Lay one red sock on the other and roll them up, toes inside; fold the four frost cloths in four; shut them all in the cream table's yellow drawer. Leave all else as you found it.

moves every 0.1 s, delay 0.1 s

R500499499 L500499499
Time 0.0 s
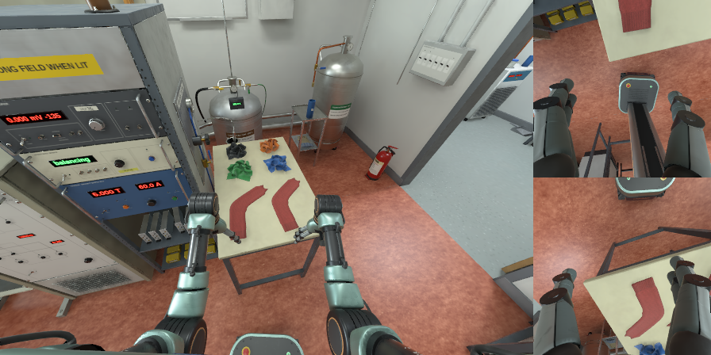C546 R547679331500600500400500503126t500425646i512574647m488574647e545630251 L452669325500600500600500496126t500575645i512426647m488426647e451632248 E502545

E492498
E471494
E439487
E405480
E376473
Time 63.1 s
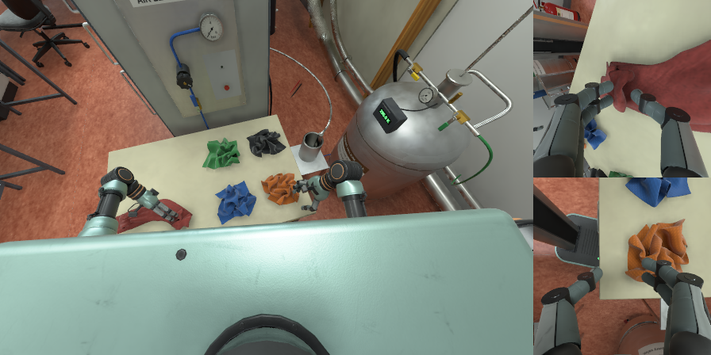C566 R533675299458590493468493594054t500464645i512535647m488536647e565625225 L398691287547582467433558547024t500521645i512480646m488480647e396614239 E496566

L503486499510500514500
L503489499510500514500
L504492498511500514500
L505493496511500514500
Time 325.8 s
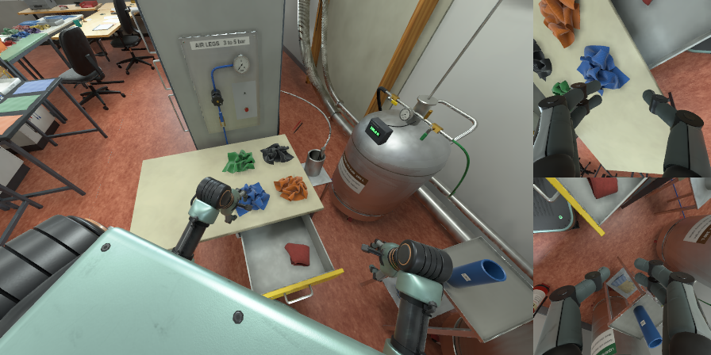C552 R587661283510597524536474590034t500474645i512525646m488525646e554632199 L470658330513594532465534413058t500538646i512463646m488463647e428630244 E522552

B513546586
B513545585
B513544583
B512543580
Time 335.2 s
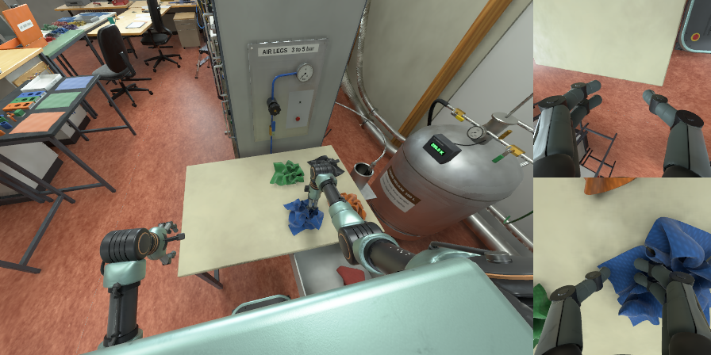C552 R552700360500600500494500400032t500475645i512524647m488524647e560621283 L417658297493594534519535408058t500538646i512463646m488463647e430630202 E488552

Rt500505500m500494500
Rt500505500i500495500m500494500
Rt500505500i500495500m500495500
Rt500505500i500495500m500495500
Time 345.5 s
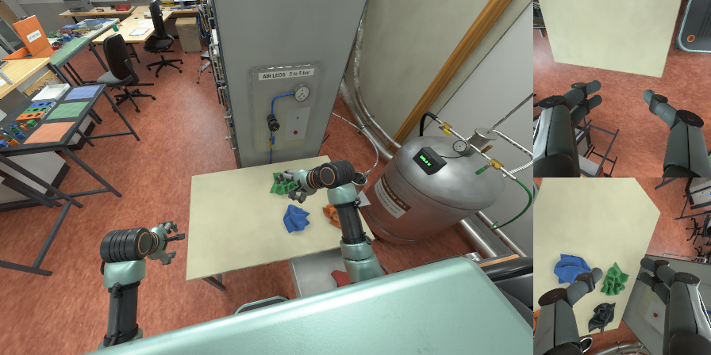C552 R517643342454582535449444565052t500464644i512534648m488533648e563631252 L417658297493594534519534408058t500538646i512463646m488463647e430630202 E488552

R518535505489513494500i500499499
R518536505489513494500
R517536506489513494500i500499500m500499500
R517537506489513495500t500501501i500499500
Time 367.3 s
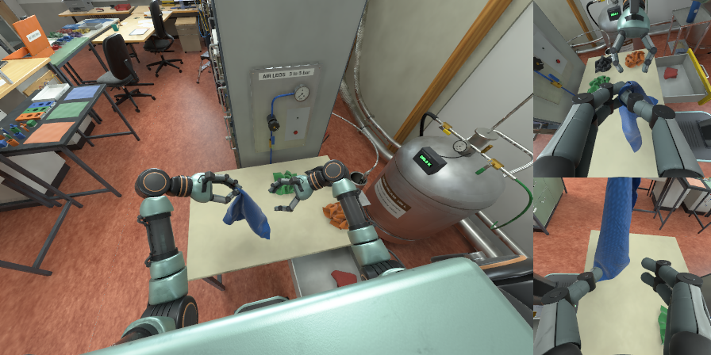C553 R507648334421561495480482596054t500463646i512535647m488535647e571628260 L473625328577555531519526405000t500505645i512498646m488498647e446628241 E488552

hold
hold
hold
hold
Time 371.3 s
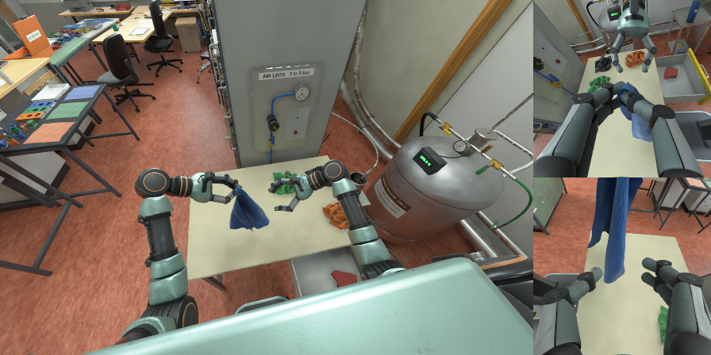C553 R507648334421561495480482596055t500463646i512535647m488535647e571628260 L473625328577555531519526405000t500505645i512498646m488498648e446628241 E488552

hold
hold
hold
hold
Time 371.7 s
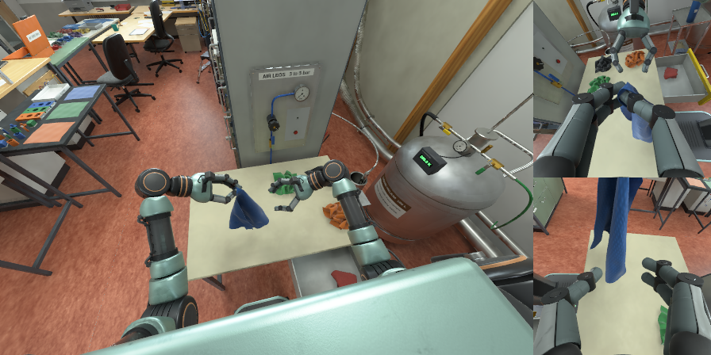C553 R507648334421561495480482596055t500463646i512535647m488535647e571628260 L473625328577555531519526405000t500505645i512498646m488498648e446628241 E488552

hold
hold
hold
hold
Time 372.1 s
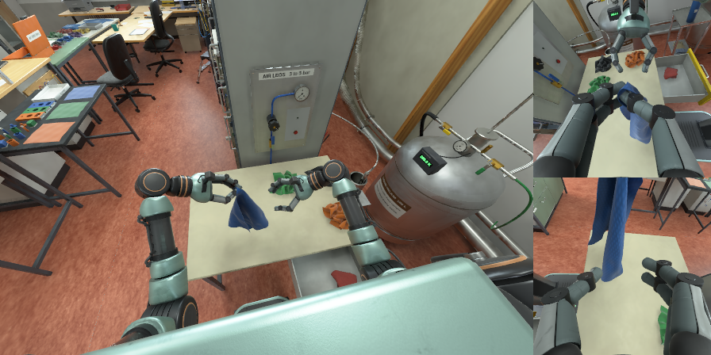C553 R507648334421561495480482596055t500463646i512535647m488535647e571628260 L473625328577555531519526405000t500505645i512498646m488498648e446628241 E488552

hold
hold
hold
hold
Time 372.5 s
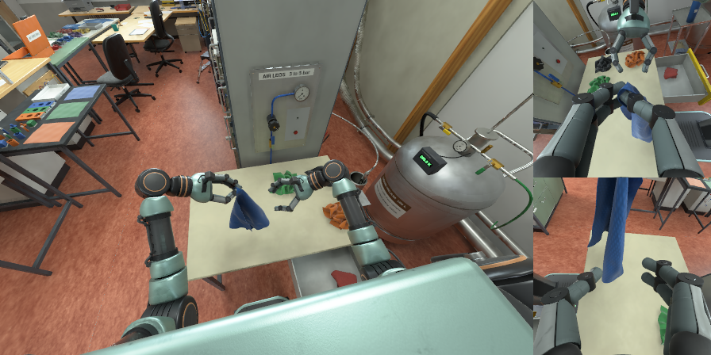C553 R507648334421561495480482596055t500463646i512535647m488535647e571628260 L473625328577555531519526405000t500505645i512498646m488498648e446628241 E488552

hold
hold
hold
hold
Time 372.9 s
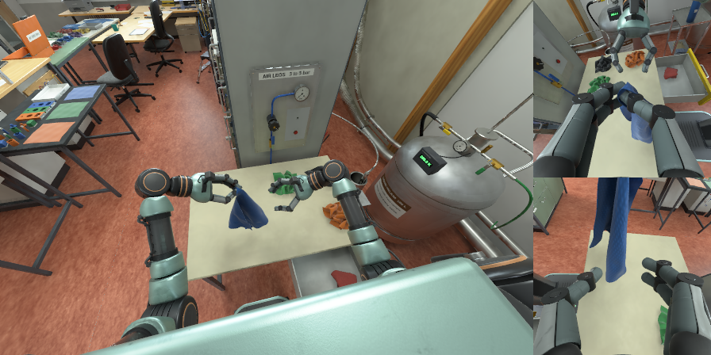C553 R507648334421561495480482596055t500463646i512535647m488535647e571628260 L473625328577555531519526405000t500505645i512498646m488498648e446628241 E488552

hold
hold
hold
hold
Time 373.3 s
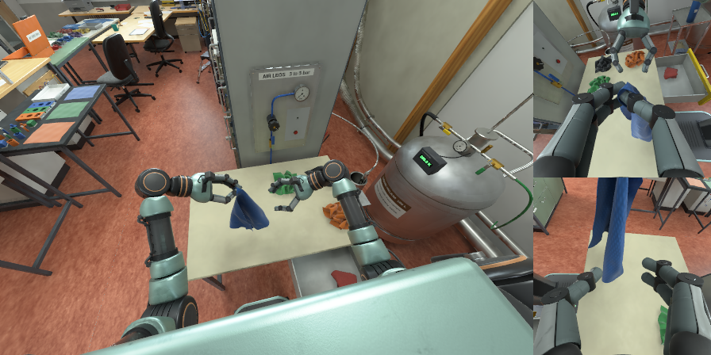C553 R507648334421561495480482596055t500463646i512535647m488535647e571628260 L473625328577555531519526405000t500505645i512498646m488498648e446628241 E488552

hold
hold
hold
hold
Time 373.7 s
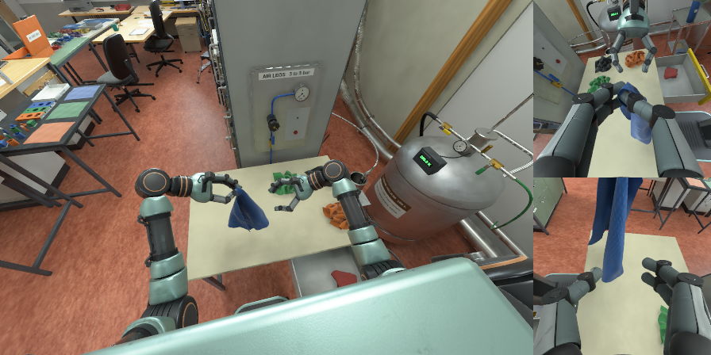C553 R507648334421561495480482596055t500463646i512535647m488535647e571628260 L473625328577555531519526405000t500505645i512498646m488498648e446628241 E488552

hold
hold
hold
hold
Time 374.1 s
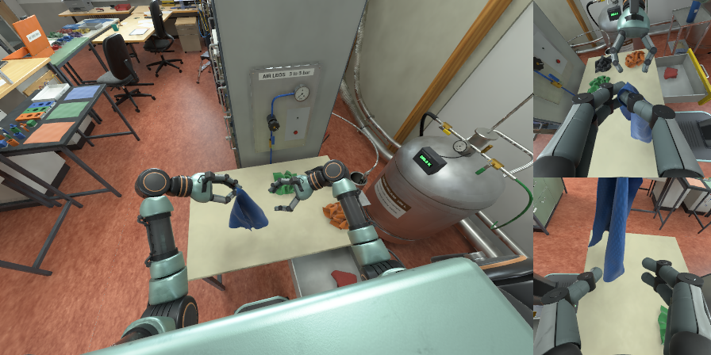C553 R507648334421561495480482596055t500463646i512535647m488535647e571628260 L473625328577555531519526405000t500505645i512498646m488498648e446628241 E488552

hold
hold
hold
hold
hold
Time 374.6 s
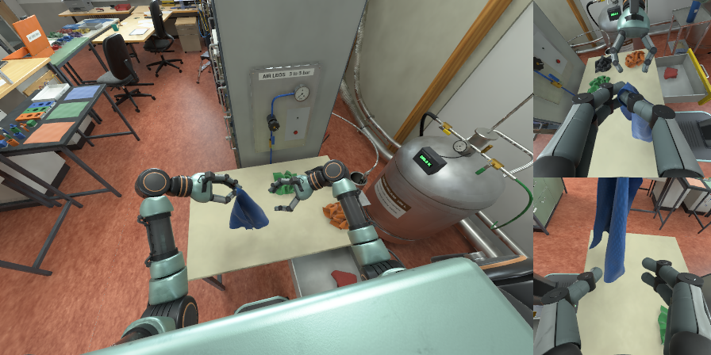C553 R507648334421561495480482596055t500463646i512535647m488535647e571628260 L473625328577555531519526405000t500505645i512498646m488498648e446628241 E488552

hold
hold
hold
hold
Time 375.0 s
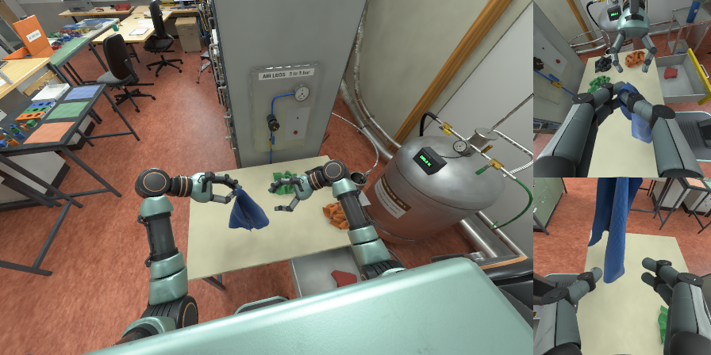C553 R507648334421561495480482596055t500463646i512535647m488535647e571628260 L473625328577555531519526405000t500505645i512498646m488498648e446628241 E488552

hold
hold
hold
hold
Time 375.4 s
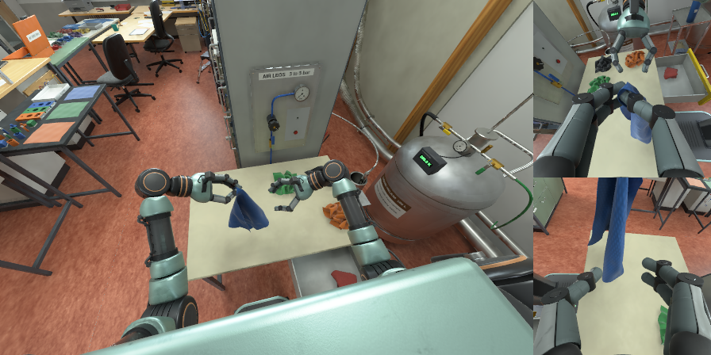C553 R507648334421561495480482596055t500463646i512535647m488535647e571628260 L473625328577555531519526405000t500505645i512498646m488498648e446628241 E488552

hold
hold
hold
hold
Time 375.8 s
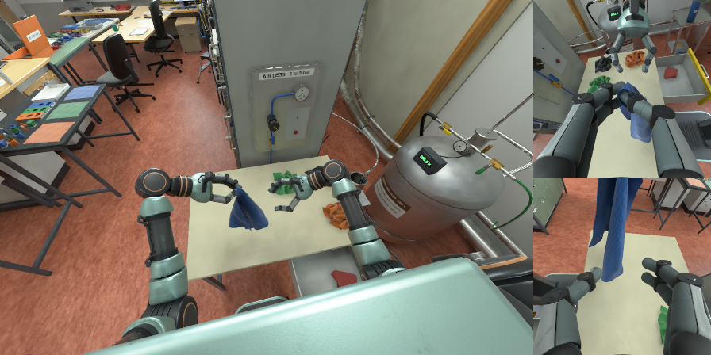C553 R507648334421561495480482596055t500463646i512535647m488535647e571628260 L473625328577555531519526405000t500505645i512498646m488498648e446628241 E488552

hold
hold
hold
hold
hold
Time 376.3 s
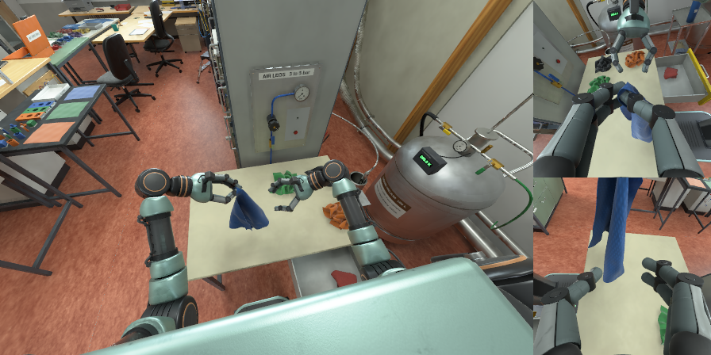C553 R507648334421561495480482596055t500463646i512535647m488535647e571628260 L473625328577555531519526405000t500505645i512498646m488498648e446628241 E488552

hold
hold
hold
R502502490497502503500t500503500i500497500m500496500
R505506480495505507500t500505500i500495500m500495500
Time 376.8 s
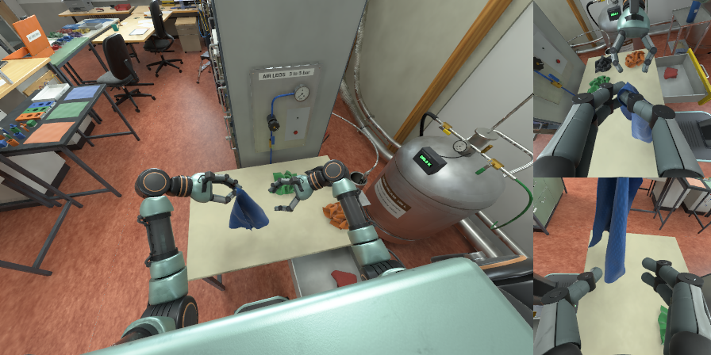C553 R507648334421561495480482596055t500463646i512535647m488535647e571628260 L473625328577555531519526405000t500505645i512498646m488498648e446628241 E488552

R507510470493508510500t500505500i500495500m500495500
R508511467492510511500t500505500i500495500m500495500
R507512468491511513500t500504499m500497499
R506512473491511513500t500510497i500492498m500492498
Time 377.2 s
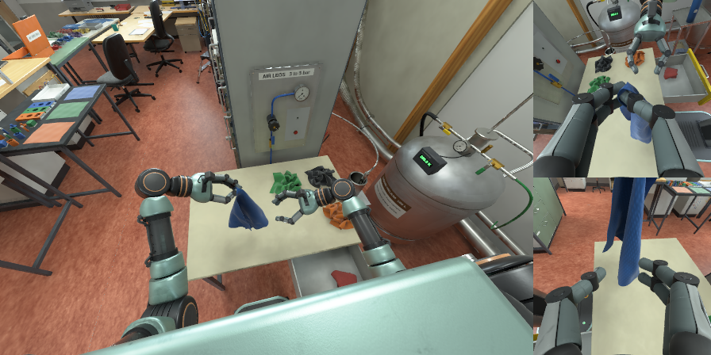C553 R509652322413549499494491599043t500469646i512530647m488530647e580628248 L473624328577555531519526405000t500505645i512498646m488498648e445628241 E488552

R501512479494511512500t500503499i500498499m500497499
R496513482496511511500t500506499i500495499m500494499
R485513482499511511500t500496502i500502501m500503501
R475513481501511510500m500503501
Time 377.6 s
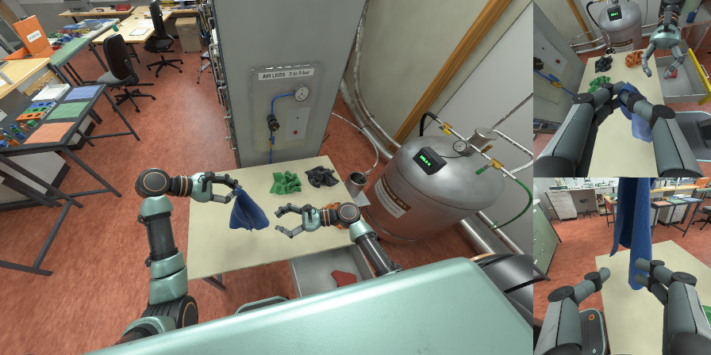C553 R509657314406534510511499599032t500476644i512525646m488524645e585626234 L473625328577555531519526405000t500505645i512498646m488498648e445628241 E488552

R467511482502511509500
R464511484502511509500
R465510488502509507500
R468508494501506505500
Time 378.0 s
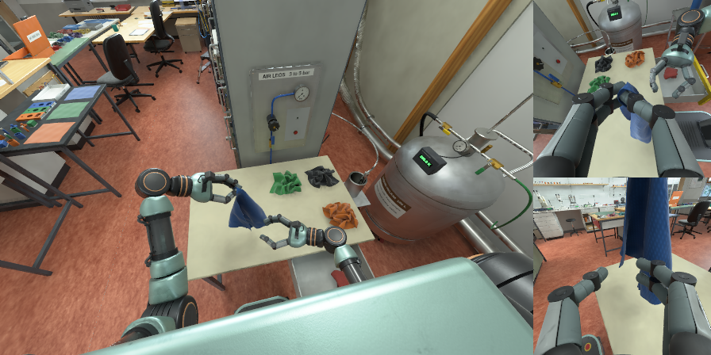C552 R496662308406520526526499597039t500471646i512527647m488528646e571628220 L473625329577555531519526405000t500505645i512498646m488498648e445628242 E488552

R469506504
R471505511
R477503513
R484502510
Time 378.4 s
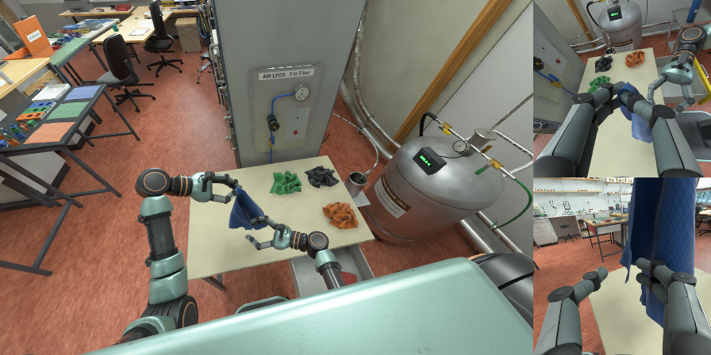C552 R484665311406517529530500596039t500471646i512527647m488528646e556629219 L473625329577555531520526405000t500505645i512498646m488498648e446628242 E488552

R492500504
R497499500
hold
hold
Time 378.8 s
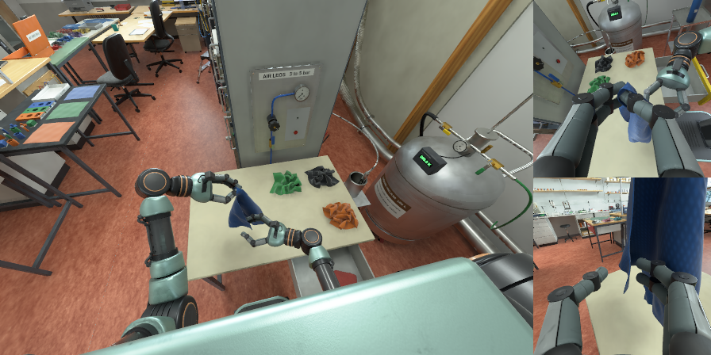C553 R480665313406517529529500596039t500471646i512527647m488528646e551629222 L473625328577555531520526405000t500505645i512498646m488498648e446628241 E488552

hold
hold
hold
hold
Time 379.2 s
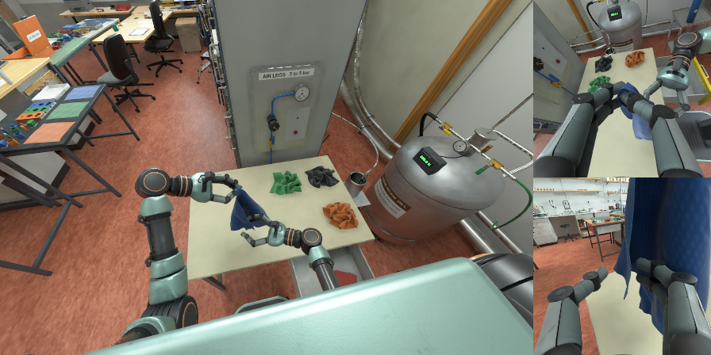C553 R480665313406518529529500596039t500471646i512527647m488528646e551629222 L473625328577555531520526405000t500505645i512498646m488498648e446628241 E488552

hold
hold
hold
hold
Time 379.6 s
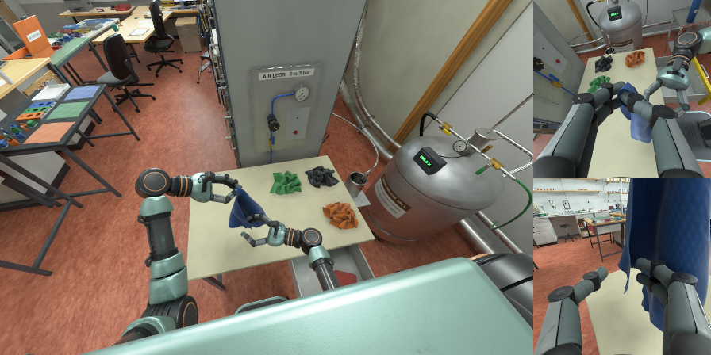C552 R480665313406518529529500596039t500471646i512527647m488528646e551629222 L473625328577555531520526405000t500505645i512498646m488498648e446628242 E488552

hold
hold
hold
hold
